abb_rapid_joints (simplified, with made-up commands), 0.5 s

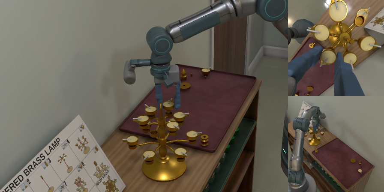R joints -18 34 74 -1 72 102, 634 189 1075, 0 -1 -100, 99 10 0, 39. Torso joints 165. Base. Camera 515 1593 1961, 11 -85 -51, -99 -9 -6
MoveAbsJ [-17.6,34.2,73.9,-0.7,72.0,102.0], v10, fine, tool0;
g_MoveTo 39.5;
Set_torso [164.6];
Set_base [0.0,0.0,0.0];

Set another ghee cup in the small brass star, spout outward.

MoveAbsJ [-17.7,34.7,75.2,-0.6,70.2,102.1], v30, fine, tool0;
g_MoveTo 1.0;
Set_base [0.1,0.2,0.0];
